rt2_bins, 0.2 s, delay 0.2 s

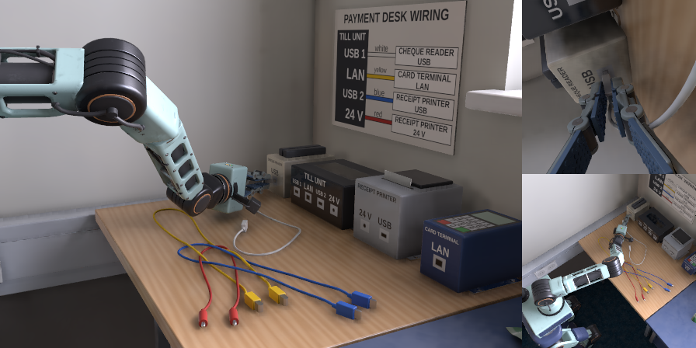R 770 278 40, 80 58 -14, -15 -3 -99, 9. Camera 245 -866 372, 40 88 -24, 91 -42 0

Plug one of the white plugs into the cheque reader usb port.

0 128 128 128 127 128 128 255
